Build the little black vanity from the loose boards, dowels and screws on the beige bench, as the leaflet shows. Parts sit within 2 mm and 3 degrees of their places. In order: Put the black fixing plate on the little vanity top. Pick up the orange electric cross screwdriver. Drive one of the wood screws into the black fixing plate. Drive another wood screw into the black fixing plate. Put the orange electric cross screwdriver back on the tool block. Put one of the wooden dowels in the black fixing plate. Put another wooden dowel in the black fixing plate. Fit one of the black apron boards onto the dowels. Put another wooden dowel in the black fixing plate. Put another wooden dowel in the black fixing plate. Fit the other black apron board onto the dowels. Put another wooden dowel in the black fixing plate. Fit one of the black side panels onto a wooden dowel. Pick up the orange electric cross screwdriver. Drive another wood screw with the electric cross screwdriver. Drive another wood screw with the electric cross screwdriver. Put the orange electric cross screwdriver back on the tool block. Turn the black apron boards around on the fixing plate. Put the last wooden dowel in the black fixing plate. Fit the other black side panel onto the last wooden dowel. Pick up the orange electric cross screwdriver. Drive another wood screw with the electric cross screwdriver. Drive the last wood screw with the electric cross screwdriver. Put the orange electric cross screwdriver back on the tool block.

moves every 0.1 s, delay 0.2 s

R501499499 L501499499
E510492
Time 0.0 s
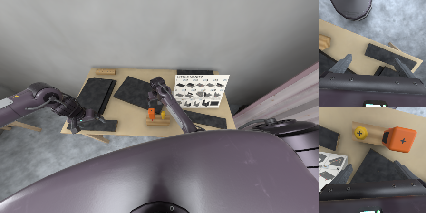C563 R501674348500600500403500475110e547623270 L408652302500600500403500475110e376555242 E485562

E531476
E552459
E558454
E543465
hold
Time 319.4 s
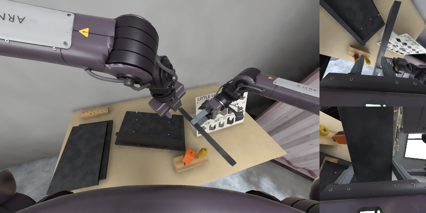C551 R540606310425548454460412474095e624550272 L520587314533592521573461555044e424506289 E500550

R495496499 L501499498
R498498499500500501500
hold
hold
L500503499
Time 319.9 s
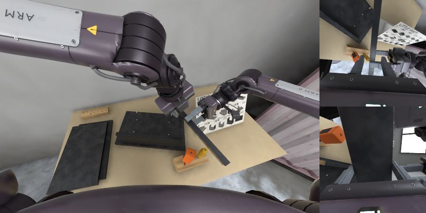C551 R534603310421543456462410480095e625552271 L525585313537591520579458545044e426506289 E500550

L502508501
L505515503
R499498499500500501500 L507521504501500499500
L508523505e512509510
L508522505e513509510
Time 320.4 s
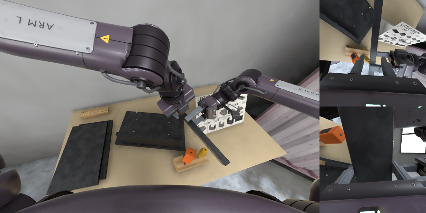C551 R534603310421543456463410480095e625552271 L527590315537591520579458545044e428508292 E500550

R499498498 L507518503500500499500e511509509
L505514502
L502509501
L501505500
L500502499
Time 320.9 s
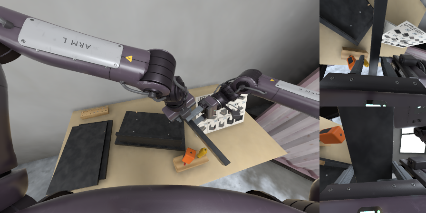C551 R534602310421542456463409480095e625552271 L531601317538590521578457545044e434512296 E500550

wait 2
L498499498500500500460
L498499498500500500460
L499499499500500500460
L499499499500500500460
hold
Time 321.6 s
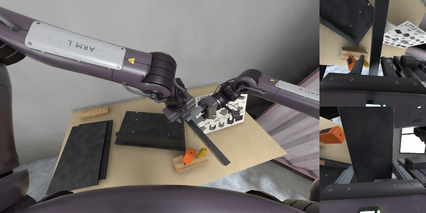C551 R534602310421542455463409480095e625552271 L532602317538590521578457545041e435513297 E500550

hold
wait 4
R499499499500500501515
hold
hold
hold
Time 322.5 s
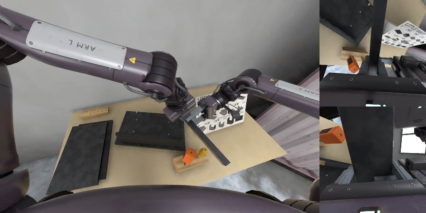C551 R534602310421543455463410479095e625552271 L532602318537590521579457545018e435513297 E500550

hold
hold
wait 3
R499499499
R504496501
R511492505
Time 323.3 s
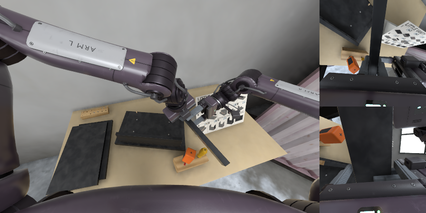C551 R534602310421542455463409479110e625552271 L532602318538590521579457545018e435513297 E500550

R518489510
R524486513
R524486513
R517489510e492481510
R509493505e495483507
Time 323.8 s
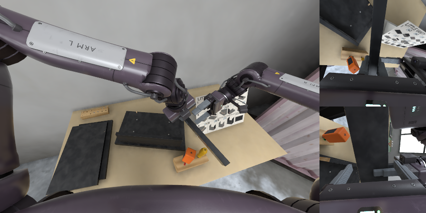C551 R543598314421542456463409480110e624548272 L532602318538590521579457545018e435513297 E500550

R502496500
hold
hold
hold
hold
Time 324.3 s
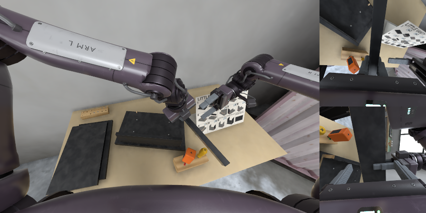C551 R548595318421542455463409479110e622542274 L532602317538590521579457545018e435513297 E500550

hold
R498500498
hold
R498499498
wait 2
R499496492500500499460
R499492485500500499460
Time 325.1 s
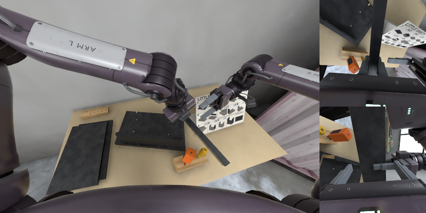C551 R548595317421542455463409479110e622543274 L532602317538590521579457545018e435513297 E500550

R500485475501500500460
R501481466
R502479462500500500460
R501480464500500500460
R500484472499500500460
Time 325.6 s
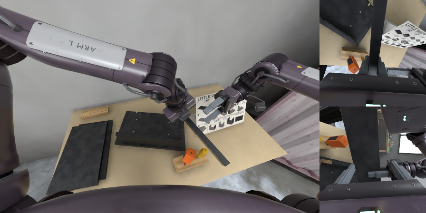C551 R549590307421543456463410479089e628545263 L532602317538590521579457545018e435513297 E500550

R499489482499499500460
R499495491500499500460
R499498497500500500460
R498499499500500500466
R498499498
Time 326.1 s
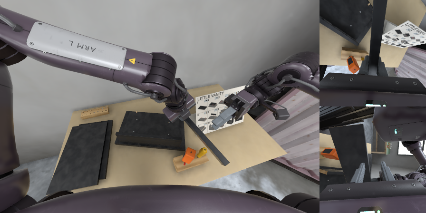C551 R549583295421543456463410479034e632548253 L531602318538590521579457545018e435513297 E500550

hold
hold
hold
hold
B501497495
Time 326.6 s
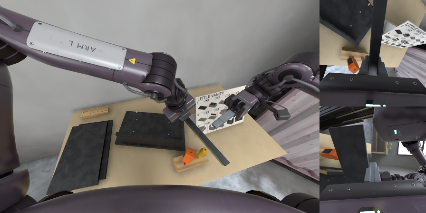C551 R549582295421543456463410479000e632548252 L532602318538590521579457545018e435513297 E500550

B502487483
B503474466
B504464451
B505458442
B505456441
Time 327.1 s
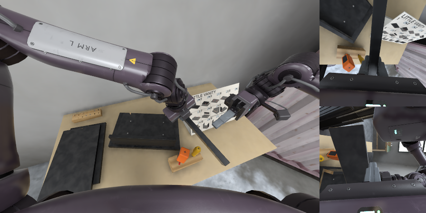C551 R550582295422543455462410479000e632548255 L533602318539590521578456545018e435513296 E500550

B504460447
B503470459
B501483476
hold
hold
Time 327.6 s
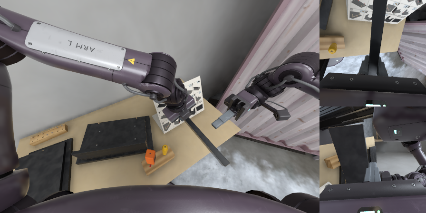C551 R548583295421542456463409479000e627548253 L530602317537591521579458545018e430513296 E500550

hold
hold
hold
hold
hold
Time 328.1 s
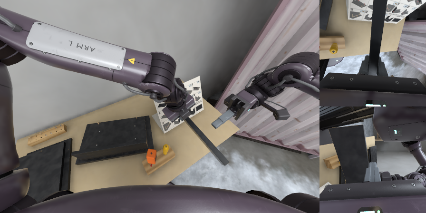C551 R550582295421543456462410479000e633548252 L532602318538590521578457545018e436513297 E500550

R496499498500500500500
hold
hold
L492503501499498500500
L484508504498495501500
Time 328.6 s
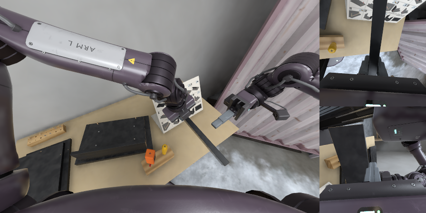C551 R549582295421542456463409479000e632548252 L531602318538590521578457545018e435513297 E500550

L471513508497491502500
L459517512496488502500
L453520513495486501500e473510498
L451522513495486502500e474510497
L451522514495486503500e475512497
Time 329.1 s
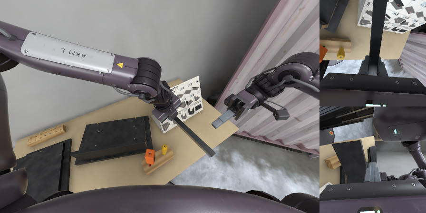C551 R549583295421542456463409479000e631548252 L517610323532592521572462559018e427516298 E500550

L451522514495485503500e476513496
L452522514495485502500e477513495
L452522514495485502500e477512494
L451521514495485502500e480513494
L451522514495485503500e481515495
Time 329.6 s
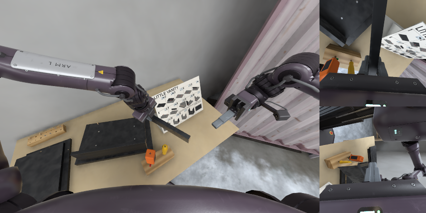C551 R549583295421542456463409479000e632548252 L491623331522596519553472580018e414523295 E500550

L451522514495486503500e480522496
L451521513495486502500e480524495
L452521513495485502500e482525495
L452522513495485503500e486522496
L452522513495485503500
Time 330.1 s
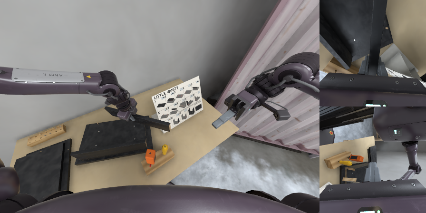C551 R549583295421542456463409479000e632548252 L464636340512598514529483594018e402533292 E500550

L452521514495485502500e492520498
L453521514496486502500
L453521512495486503500
L455520512495486503500
L459518512496487502500
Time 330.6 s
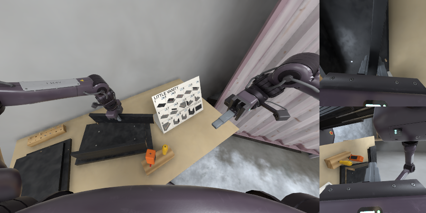C551 R550583295421542456463409479000e632548252 L438650348504600506502494600018e396544290 E500550

L468513509498490502500
L480507505499494501500e502512503
L491502501499497500500
hold
hold
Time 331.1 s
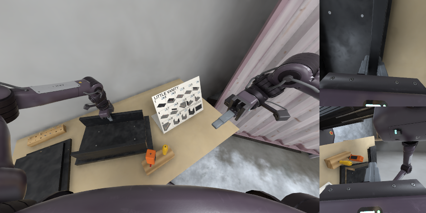C551 R550583295421542456463409479000e632548252 L420659353500600500483500599018e398551292 E500550

hold
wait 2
L501497499
L501496499
L501496499
hold
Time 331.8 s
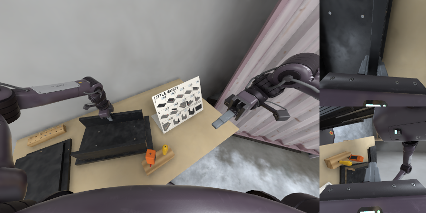C551 R550583295421542456463409479000e632548252 L420659354500600500483500599018e398552292 E500550

hold
L500498502
L500499505
L499500508
L499500510
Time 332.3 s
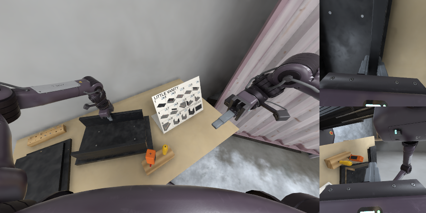C551 R550583295421542456463409479000e632548252 L421658354500600500483500599018e398552293 E500550

L499500509501501500500
L500499506
hold
L500498500
hold
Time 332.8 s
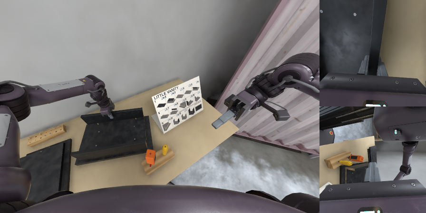C551 R550583295421542456463409479000e632548252 L420659359500600500484500599018e402553295 E500550

hold
L500498499500499499500
hold
L499498498
hold
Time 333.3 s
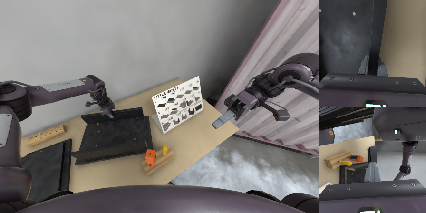C551 R550583295421542456463409479000e632548252 L420660360501600500483500599018e402554296 E500550

L500498498
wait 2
L500499499
L500500499
L500500499
L500501498
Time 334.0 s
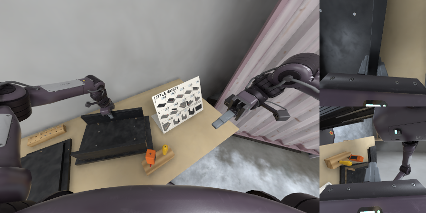C551 R550583295421542456463409479000e632548252 L420660360501600500483500599018e402554296 E500550

L501502498
L501502498
L500501499
L501500499
L501500499
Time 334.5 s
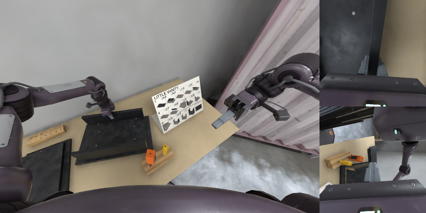C551 R550583295421542456463409479000e632548252 L420662359500600500483500599018e403555296 E500550

hold
hold
L501502499
L501505499
L501507499
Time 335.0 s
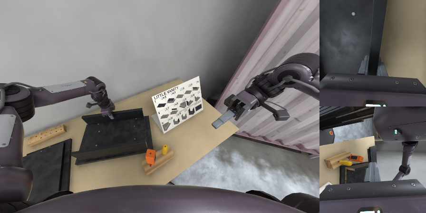C551 R550583295421542456463409479000e632548252 L420662360501600500483500599018e403555296 E500550

L501509499
L501511499
L501513499
L501515499
L501516498
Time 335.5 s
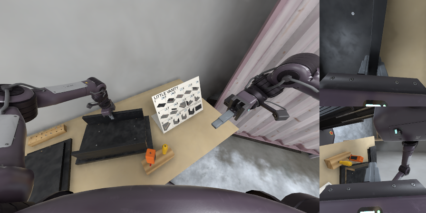C551 R549583296421542456463409479000e632548254 L420663361501600500483500599018e403556298 E500550

L501516498
L501517499
hold
hold
L501514498
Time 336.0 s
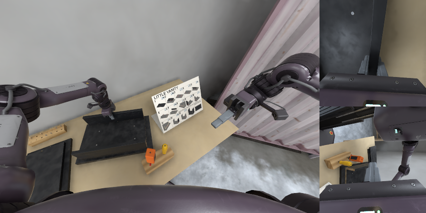C551 R549583296421542456463409479000e632548255 L419664362501600500483500599018e404557299 E500550

L501512498501500499514
L501509498
L501507499
L501504499
L499496498
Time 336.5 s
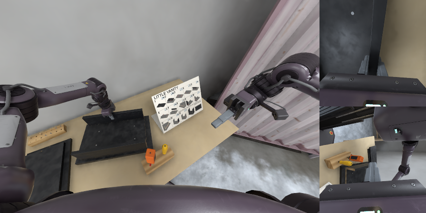C551 R549583296421542456463409479000e632548254 L420664361501600500484500599023e404557298 E500550

hold
hold
L499497498
L498495499
L494486499
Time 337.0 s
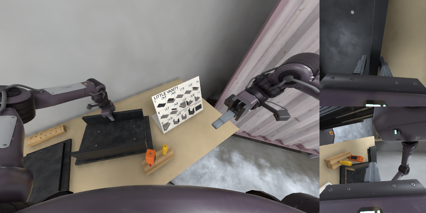C551 R550583295421542456463409479000e632548252 L420664360502600501483499599032e402557296 E500550

L489477497500500501468
L481471495
L473471493
L463479492
L452488490
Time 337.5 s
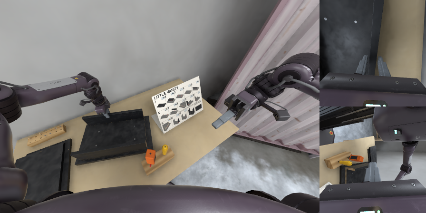C551 R549583295421542456463409479000e632548252 L413653359501600501483499599019e398552293 E500550

L450496489
L451500490
L459503492
L470505494
L484505496
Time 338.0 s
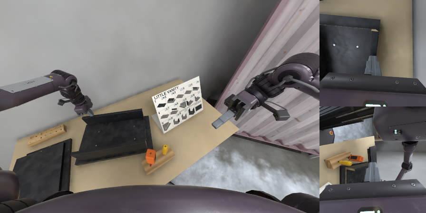C551 R550583295421543456463409479000e633548252 L389650354501600501483499599000e391550285 E500550

L495504497
L499502498
L500500499
hold
hold
hold
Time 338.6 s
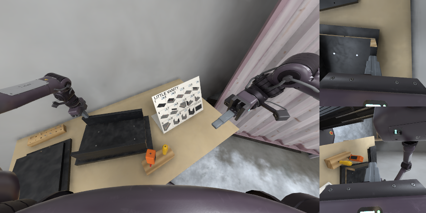C551 R550583295421542456463409479000e632548252 L382652353501600501483499599000e390552285 E500550

hold
L501501499
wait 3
L501503499
L501505499
L501508499
L501511499
L501514499
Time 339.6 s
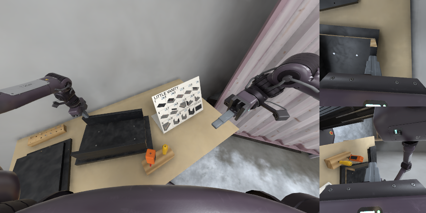C551 R549583296421542456463409479000e632548253 L382652354500600501483499599000e390552285 E500550

L501516499
L501517499
L501518499
L502518499
L502519499
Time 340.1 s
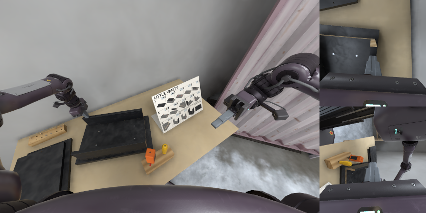C551 R549583296421542456463409479000e631548255 L381653355500600501483499599000e391553288 E500550

hold
L502519499
hold
hold
L502520499
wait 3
L503514499
L503509499
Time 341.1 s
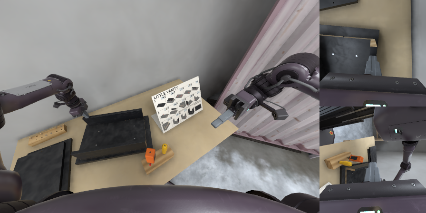C551 R549583297421542456463409479000e631548255 L381653355501600501483499599000e391554288 E500550

L506503500499500500500
L511496501
L524491503500501500500
L532487503
L542491504
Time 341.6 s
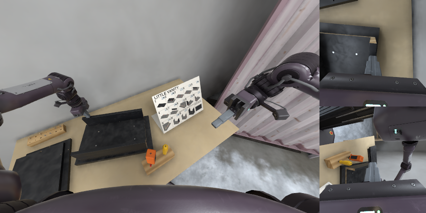C551 R550583296421542456463409480000e633548253 L385652354500600500483501599000e392552286 E500550

L548496507
L551500508
L551500508
L551500508e522499519
L551500507
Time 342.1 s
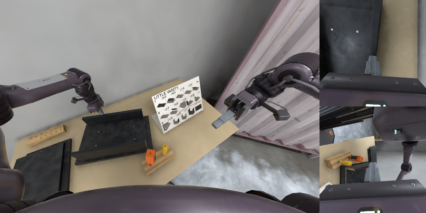C551 R550583295421542456463409479000e632548252 L410649358500600500484500599000e395551290 E500550

L551499507
L550500507
L550500508
L550500508
L550500508
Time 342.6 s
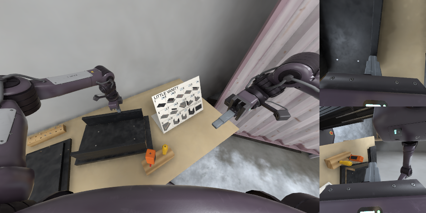C551 R549582295421542456463409479000e632548252 L438649363500600500484500599000e407551299 E500550

L548500508
L540502505e535502513
L529504503e529502509
L516503502e519504505
L507504500e511507503
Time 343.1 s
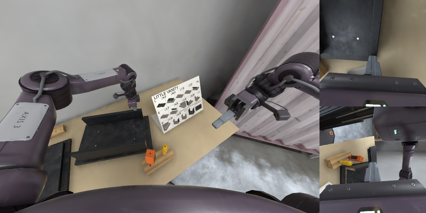C551 R549582295421542456463409479000e632548252 L463650367500600499484500599000e425553307 E500550

hold
hold
hold
hold
L499501499
L499504499
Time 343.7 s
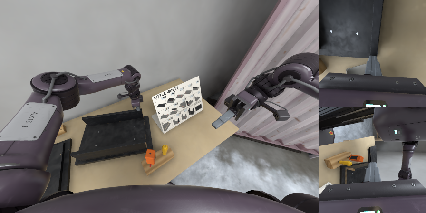C551 R549583295421542456463409479000e632548252 L466652367500600500484500599000e430555309 E500550

L499507498
L499509498
L498511498
L498513498
L498515498
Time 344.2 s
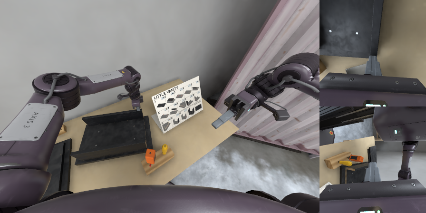C551 R549583296421542456463409479000e632548253 L466653368500600500484500599000e430556309 E500550

L498517498
L497518498
L497519498
L497519498
L497519498
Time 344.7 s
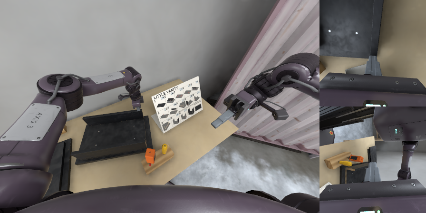C551 R549583296421542456463409479000e631548255 L466654369500600500484500599000e431557311 E500550

L497520498
hold
L497521498
hold
hold
hold
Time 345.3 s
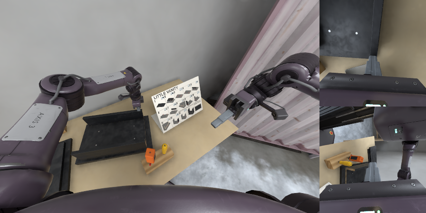C551 R549583297421542456463409479000e631548255 L466654370499600500484500599000e432558311 E500550

L496516498
L495511497
L492504497
L487496496
L476490494
L469486492
